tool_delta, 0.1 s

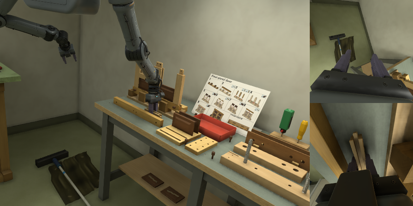R 62 623 1530, 9 99 -8, 70 0 72, 25. L -532 414 1795, 6 79 61, 91 -30 29, 58. Base. Camera 1452, 4 34 94, 99 -12 0

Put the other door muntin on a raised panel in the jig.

R498499478500500500475 L500500500
